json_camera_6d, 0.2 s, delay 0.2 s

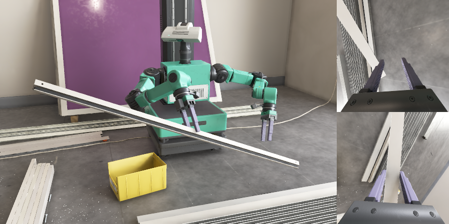R 100 74 1211, 28 93 -23, 52 -35 -78, 38. L 486 133 1525, -14 98 -15, -22 11 97, 50. Camera 791, -2 -95 -31
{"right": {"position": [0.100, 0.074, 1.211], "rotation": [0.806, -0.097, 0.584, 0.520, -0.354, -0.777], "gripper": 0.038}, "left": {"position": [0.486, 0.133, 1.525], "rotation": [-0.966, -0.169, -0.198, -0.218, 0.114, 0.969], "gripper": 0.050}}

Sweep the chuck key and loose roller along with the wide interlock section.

{"right": {"position": [0.047, -0.003, 1.163], "rotation": [0.769, 0.061, 0.636, 0.601, -0.407, -0.688], "gripper": 0.029}, "left": {"position": [0.486, 0.133, 1.525], "rotation": [-0.966, -0.169, -0.198, -0.219, 0.115, 0.969], "gripper": 0.050}}
